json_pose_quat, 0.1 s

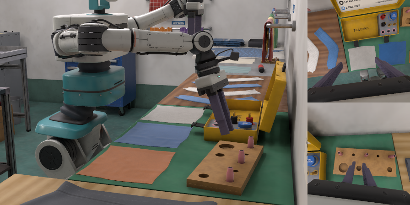R 609 -356 902, 33 -7 -94, -21 -98 0, 27. L 412 155 1092, 0 0 -100, 0 -100 0, 128. Base. Camera 740 -1544 1265, -28 93 -23, 96 28 -1
{"right": {"position": [0.609, -0.356, 0.902], "rotation": [0.017, 0.980, -0.104, 0.169], "gripper": 0.027}, "left": {"position": [0.412, 0.155, 1.092], "rotation": [0.000, 1.000, 0.001, 0.000], "gripper": 0.128}, "base": [0.000, 0.000, 0.000]}

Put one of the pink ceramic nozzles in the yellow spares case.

{"right": {"position": [0.614, -0.405, 0.902], "rotation": [0.026, 0.976, -0.127, 0.172]}, "left": {"position": [0.413, 0.155, 1.092]}}
